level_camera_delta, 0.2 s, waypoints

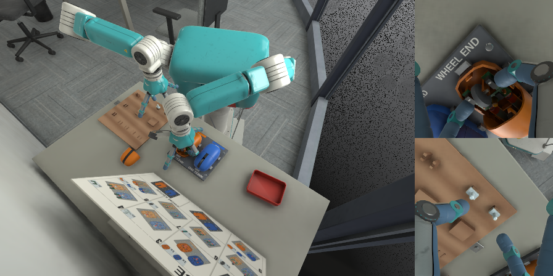R -168 579 526, -1 100 0, 80 1 -61, 47, tips 0 -30 123, 94 0 111, 0 30 124, -96 0 108. L -70 627 349, 0 100 1, -80 0 60, 34, tips 0 23 112, 94 0 110, 0 -24 111, -97 0 108. Base. Camera 644, 2 84 53, 100 -2 0

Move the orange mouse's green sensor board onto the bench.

R513501490500500500480t500511500i503500497m500487499r500500500 L500502501500500500485t500499498i501500499m500504498r502500502 B500500500
